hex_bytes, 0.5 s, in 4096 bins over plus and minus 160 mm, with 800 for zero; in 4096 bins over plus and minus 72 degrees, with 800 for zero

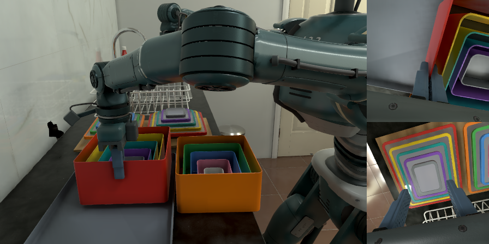R -46 200 1026, -1 100 0, -100 -1 -2, 58. L -148 318 585, 0 100 -3, 0 3 100, 2. Base. Camera 415, -1 33 94, 100 3 0

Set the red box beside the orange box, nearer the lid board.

8008008008008008007977FC7F489C800800800FFF800800800
